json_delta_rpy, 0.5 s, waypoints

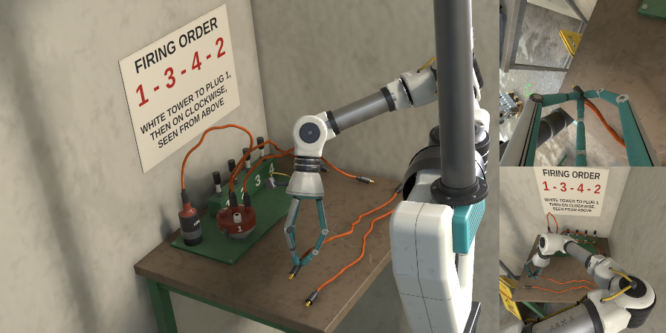R 393 -235 74, -2 48 -88, -20 -86 -46, 8, tips 0 -12 198, 10 3 199, -8 -1 199. Base. Camera -255 1058 1125, 44 -76 -48, -89 -43 -13

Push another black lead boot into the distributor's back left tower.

{"arm": {"position": {"x": 97.1, "y": -52.3, "z": 80.5}, "rotation": {"roll": -36.5, "pitch": 8.0, "yaw": -6.2}, "grip": 0.00, "thumb": {"thumb_x": 0.0, "thumb_y": 5.9, "thumb_z": -1.8}, "index": {"index_x": -14.9, "index_y": -6.1, "index_z": -6.0}, "middle": {"middle_x": 17.0, "middle_y": -4.9, "middle_z": -7.0}}}
